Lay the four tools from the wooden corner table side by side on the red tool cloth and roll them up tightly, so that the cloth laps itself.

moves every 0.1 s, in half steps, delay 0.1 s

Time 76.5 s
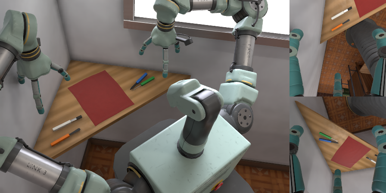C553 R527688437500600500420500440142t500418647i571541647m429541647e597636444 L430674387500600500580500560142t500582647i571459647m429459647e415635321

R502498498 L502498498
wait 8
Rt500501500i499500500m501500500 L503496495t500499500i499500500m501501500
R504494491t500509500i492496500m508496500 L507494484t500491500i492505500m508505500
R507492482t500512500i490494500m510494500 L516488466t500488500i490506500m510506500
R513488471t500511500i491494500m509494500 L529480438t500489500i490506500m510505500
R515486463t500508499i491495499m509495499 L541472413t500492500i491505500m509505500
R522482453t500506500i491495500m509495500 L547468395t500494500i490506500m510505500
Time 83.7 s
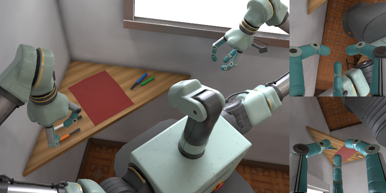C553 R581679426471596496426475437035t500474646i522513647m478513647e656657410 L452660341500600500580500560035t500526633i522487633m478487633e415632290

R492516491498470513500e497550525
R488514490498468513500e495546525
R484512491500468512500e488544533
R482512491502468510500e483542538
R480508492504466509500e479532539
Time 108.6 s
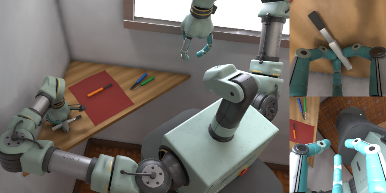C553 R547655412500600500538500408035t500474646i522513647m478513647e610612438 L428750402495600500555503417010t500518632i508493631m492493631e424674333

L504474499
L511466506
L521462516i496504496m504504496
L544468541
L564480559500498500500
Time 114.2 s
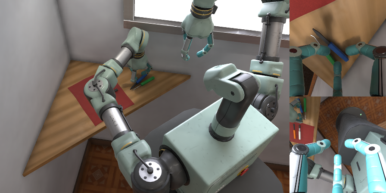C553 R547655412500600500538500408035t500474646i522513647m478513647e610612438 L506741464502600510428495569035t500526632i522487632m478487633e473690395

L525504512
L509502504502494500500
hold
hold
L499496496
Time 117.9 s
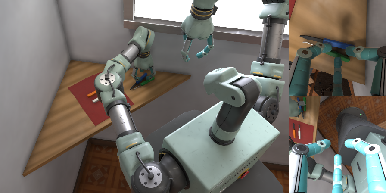C553 R547655412500600500538500408035t500474646i522513647m478513647e610613439 L512744464503600505485496599031t500526632i520489646m480489647e480685399

hold
L501494496i501499501 B500500500
Li502498502
Li502498502
L499492496504502499500
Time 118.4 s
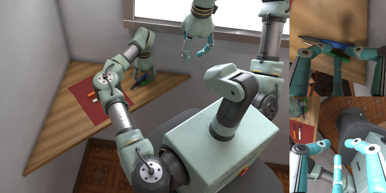C553 R547655412500600500538500408035t500474646i522513647m478513647e610612439 L512744464503600504485496599031t500526632i520488647m480489647e479685399

L500490490508502500500i501500500
L497484484513506502500i499501499
L496480480515514503500
L498482478514536508500
L498486476510562512500
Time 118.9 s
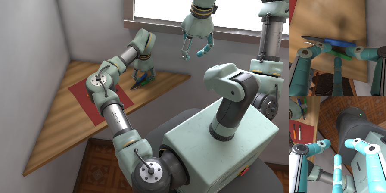C553 R547655412500600500538500408035t500474646i522513647m478513647e610612438 L512741462502599512491489599031t500526632i520488647m480489647e474685396

L499492476507582515500
L499496476503594518500
L504496477501596518500
L507496480499598518500
L509496482497598519500e505480503
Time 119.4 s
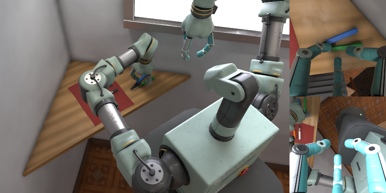C553 R547655412500600500538500408035t500474646i522513647m478513647e610612438 L512740458499599516555488583031t500526632i520488647m480489647e469680393

L511498484495598519500
L514498487495596519500
L513498493497596519500
L514500501497596519500
L514500508497596519500
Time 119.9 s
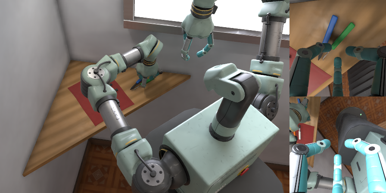C553 R547655412500600500538500408035t500474646i522513647m478513647e610612438 L515741456495599515599503515031t500526632i520488647m480489647e471673395

L517502513495596519500
L517500515496596521500
L514502518494596522500
L510502519492594522500e540494517
L505504517492582520500
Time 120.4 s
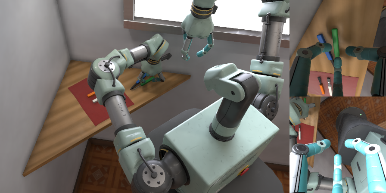C553 R547655412500600500538500408035t500474646i522513647m478513647e610612438 L518741460491598516585516450031t500526632i520488647m480489647e477669397

L505502513493566516500
L501500508496540509500
L500498502
hold
hold
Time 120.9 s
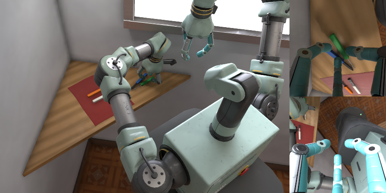C553 R547655412500600500538500408035t500474646i522513647m478513647e610612438 L518742462489598515559519421031t500526632i520488647m480489647e482668399

L500504498
L500512498500502500500
L498518498
L499520496
L504514489
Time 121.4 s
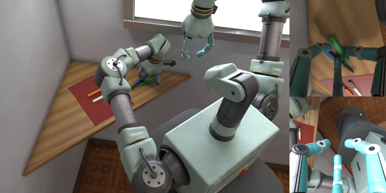C553 R547655412500600500538500408035t500474646i522513647m478513647e610612438 L518745463489598515558519421031t500526632i520488647m480489647e483670399

L510506480
L516500475
L517498472
L519496472
L518496474
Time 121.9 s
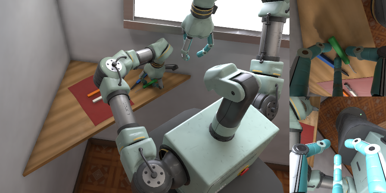C553 R547655412500600500538500408035t500474646i522513647m478513647e610612438 L521747458489598515558519421031t500526632i520488647m480489647e482670399

L512492479
L506486489
L501476494
L498470498
L498476498
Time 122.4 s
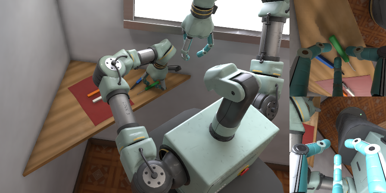C553 R547655412500600500538500408035t500474646i522513647m478513647e610612438 L523744456489598515558519421031t500526632i520488647m480489647e481668399

L498486498
hold
hold
hold
L497498494502486498500t500507502i511494490m489493490
L495498493503468495500t500502500i508496486m492495486
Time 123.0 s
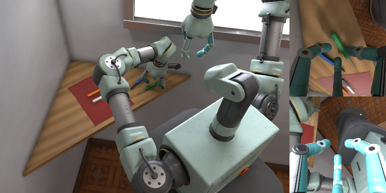C553 R547655412500600500538500408035t500474646i522513647m478513647e610612438 L523742456489598515558519421031t500526632i520488647m480489647e481667398

L490498492506440489500
L489496494507418484500i497501494m502502494
L485496495508400480500i499500498m501501498e479530496
L483496497508390480500t500499499i496502499m504502499e478532494
L483498497510386480500t500503502i493504497m507504497e476534492
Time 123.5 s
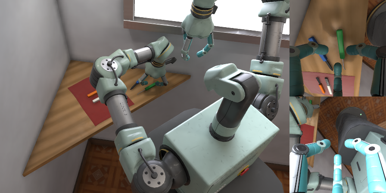C553 R547655412500600500538500408035t500474646i522513647m478513647e610612438 L521742455490599514589515457040t500527633i525486633m475486633e478669398

L484498499510386480500t500500501i498501500m502501500e481536495
L486498501510386478500t500494498i495503498m504503498
L484496503510386478500t500497499i502499502m498499502
L484498503508386478500i502499501
L485498505506386478500
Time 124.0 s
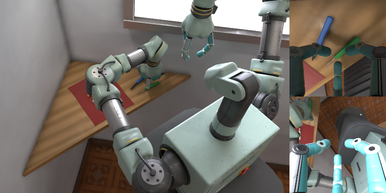C553 R547655412500600500538500408035t500474646i522513647m478513647e610612439 L517742456494599515590499544031t500524632i520489631m480489631e473677396

L485496507504386479500t500501500
L485498509502388479500
L486496511502386479500
L486498513502386479500e504536501
L486496515502386479500e504538499
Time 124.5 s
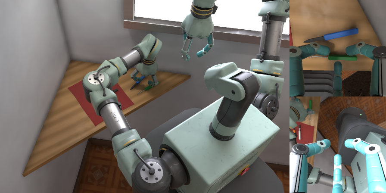C553 R547655412500600500538500408035t500474646i522513647m478513647e610612439 L514742458498599514522487597035t500526633i522487632m478487633e471683395

L486498513502388479500e506540501
L486496515502390479500
L486496515503396481500
L490498514501418486500
L494498511500442490500
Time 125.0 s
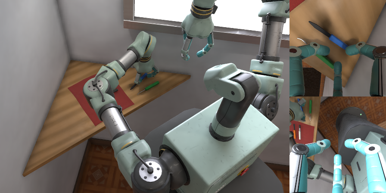C553 R547655412500600500538500408035t500474646i522513647m478513647e610612438 L511742462501599515433489574035t500526633i522487632m478487633e472691395

L497498507501470494500
L498496502502486498500
hold
hold
hold
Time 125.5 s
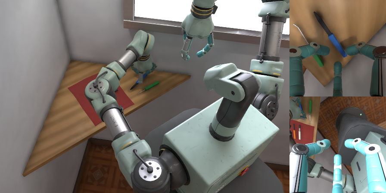C553 R547655412500600500538500408035t500474646i522513647m478513647e610612438 L510742464502599516420492559035t500526633i522487632m478487633e473692395

hold
L504508499500502500500
L506520499
L506530499
L504532499
L502528500
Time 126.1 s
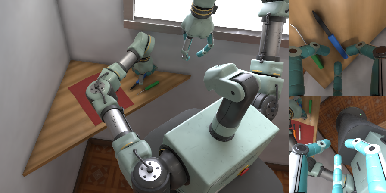C553 R547655412500600500538500408035t500474646i522513647m478513647e610612438 L511745464502599516420492560035t500526633i522487632m478487633e474694395

L502522498
L500512498500500500500
hold
hold
hold
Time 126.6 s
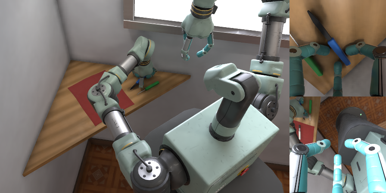C553 R547655412500600500538500408035t500474646i522513647m478513647e610612438 L511750465502599515420492560035t500526633i522487632m478487633e475697395

Lt500495500i497502500m504502500
Lt500494500i496502500m505503500
Li496502500
Lt500497500i496502500m505503500
Lt500497500i496503500m505503500
Lt500497500i496503500m505503500
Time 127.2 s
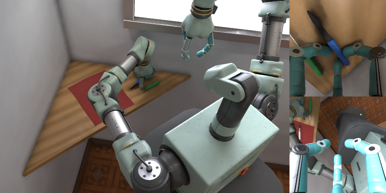C553 R547655412500600500538500408035t500474646i522513647m478513647e610612438 L511750465502599515420492560024t500520633i518489633m483490633e475697395

Lt500496500i496503500m505503500
Lt500501500i496502500m500500499
Li495503500
Li495503499
Li495503499
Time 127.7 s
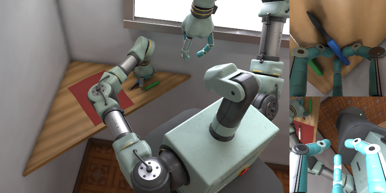C553 R547655412500600500538500408035t500474646i522513647m478513647e610612438 L511750465502599515420492560018t500519633i513492633m486492633e475697395

Lt500498499i499501499m501501500
Lt500495498i497503497m504503498
Lt500493496i495504495m507504496
L499496496i494505495
L499492496t500494497m505504496
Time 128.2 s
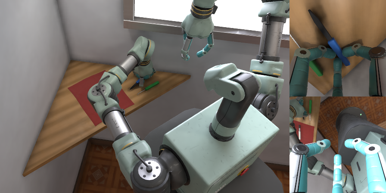C553 R547655412500600500538500408035t500474646i522513647m478513647e610612438 L511750465502599515420492560013t500518632i510493632m488493632e475697395

L499486496i495506496m503504498
L500478498i496506496
L497472496
L485466495500504500500
L466462490500506500500
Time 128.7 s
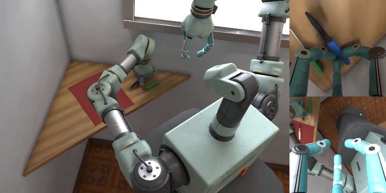C553 R547655412500600500538500408035t500474646i522513647m478513647e610612438 L511747465502599515420492560010t500518632i508493632m491493631e475695395

L432470484500512500500i497507496m501505498
L403480480500516500500
L381490475500520500500
L375494473500522500500
L375494473500522500500
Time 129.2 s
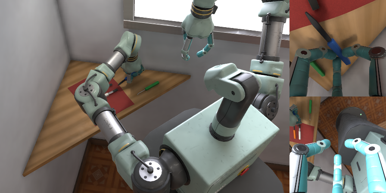C553 R547655412500600500538500408035t500474646i522513647m478513647e610612438 L496742462503599515426492567010t500518632i508493632m491493631e464691389

L375494473500522500500
L377494474500520500500i498507497m500505499
L383500475500520500500
L406512479500514500500
L432526484500510500500
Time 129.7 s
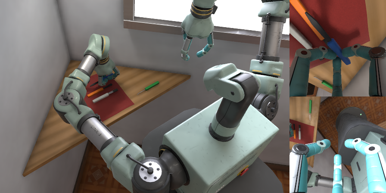C553 R547655412500600500538500408035t500474646i522513647m478513647e610612438 L465742456506599514440492579010t500518632i508493632m491493631e448688377

L463534489
L486534490
L504524487
L513514481
L516504477t500493496m499505499
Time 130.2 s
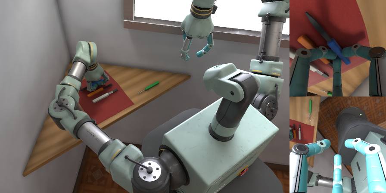C553 R547655412500600500538500408035t500474646i522513647m478513647e610612438 L459748453507599514442493581010t500518632i508493632m491493631e447692375

L518500474
L516498477
L513498481
hold
hold
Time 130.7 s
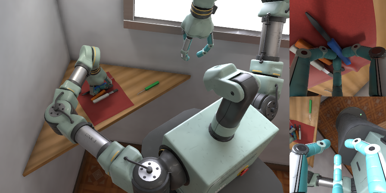C553 R547655412500600500538500408035t500474646i522513647m478513647e610612438 L462749449506599514442492581010t500518632i508493632m491493631e444693372

hold
L502498498
hold
Lt500494496i497505497m500503499
L502496498t500497499i499503499m499502500
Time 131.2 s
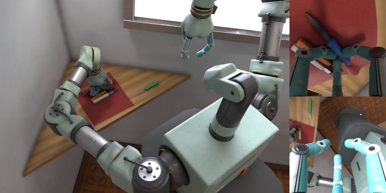C553 R547655412500600500538500408035t500474646i522513647m478513647e610612438 L462749449507599514442493581010t500518632i508493632m491493631e444693371

Lt500501500i501500500m499500500
L502494498t500502500i502499500m498499500
L502492498t500503500i503499500m497498500
L502484498t500504499i504498499m496498500
L500472498t500509500i512494500m490495501
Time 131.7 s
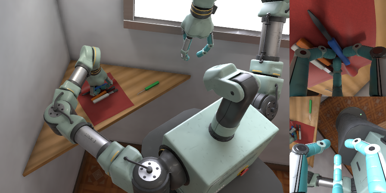C553 R547655412500600500538500408035t500474646i522513647m478513647e610612438 L463749449507599514442493581016t500521633i510492632m489492631e444693371

L502466510t500505500i511495500m490495501
L503466528t500502500
L508476551t500499500
L509488570t500499500
L510498577
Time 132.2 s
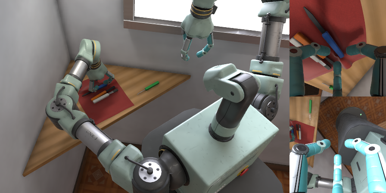C553 R547655412500600500538500408035t500474646i522513647m478513647e610612438 L463743453507599514442493581035t500527632i521487632m479487632e447689376

L509502580
L508508566
L507518546
L505524526
L500524512
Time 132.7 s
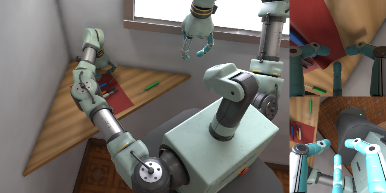C553 R547655413500600500538500408035t500474646i522513647m478513647e610612438 L465745469507599513442493581035t500526632i522487632m478487632e464686391

L499514504
L500506500
hold
hold
hold
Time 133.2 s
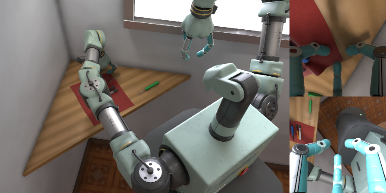C553 R547655412500600500538500408035t500474646i522513647m478513647e610612438 L465749472507599514442493581035t500526632i522487632m478487632e469688393

L501496494
hold
L501498494
L501502496
L501504496
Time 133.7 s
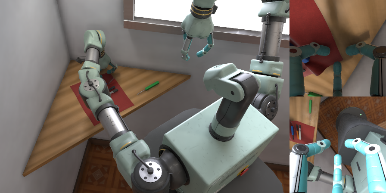C553 R547655412500600500538500408035t500474646i522513647m478513647e610612438 L465749472506599514442493581035t500526632i522487632m478487632e469688393

L501504496
L501502496
hold
L499500496
L497500496
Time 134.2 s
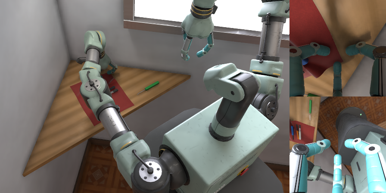C553 R547655412500600500538500408035t500474646i522513647m478513647e610612438 L465750472506599514442493581035t500526632i522487632m478487632e470688394

L493500497
L492500500m499500501
L490500500i501500501
L490500500
L490498500i502500502
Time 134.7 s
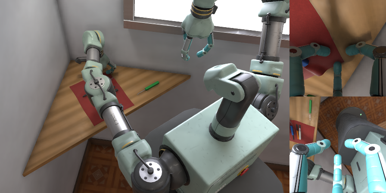C553 R547655412500600500538500408035t500474646i522513647m478513647e610612438 L463750473506599514442493581035t500526632i521487631m478487633e473688396

L491500498
L495500495
L497500493i503500502
hold
hold
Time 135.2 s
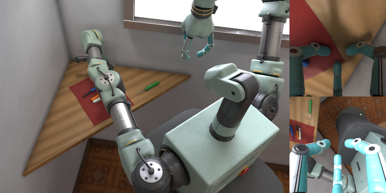C553 R547655412500600500538500408035t500474646i522513647m478513647e610612438 L461750474506599514442492581035t500526632i521487632m478487633e481686399

hold
L500488492i504500502
L503480493e482496493
L513472492i503500502
L524470485500500500500i499500500
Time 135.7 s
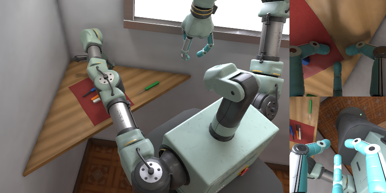C553 R547655412500600500538500408035t500474646i522513647m478513647e610612438 L461748474506599514442492581037t500526632i524487634m478487633e481685399

L535470479498500500500i498500499
L553474470496500501500
L578480461494498503500
L597486453494498503500
L616488448493498503500
